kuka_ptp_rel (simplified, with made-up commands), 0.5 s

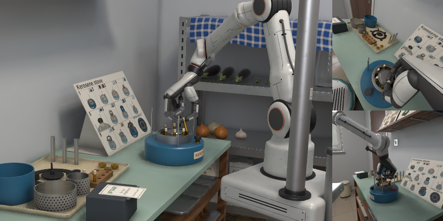R joints 17 15 106 12 74 -98, 533 -34 132, -29 0 -96, 64 74 -19, 0, tips 25 53 154, 26 78 156, 10 64 89, -14 61 80, -31 60 73. Torso joints 457. Base. Camera -789 1433 607, 68 -70 -21, -72 -70 2

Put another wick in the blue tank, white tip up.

PTP_REL {A1 -0.01, A2 -0.12, A3 1.39, A4 1.80, A5 -2.56, A6 -0.78}
GRIP(0.4)
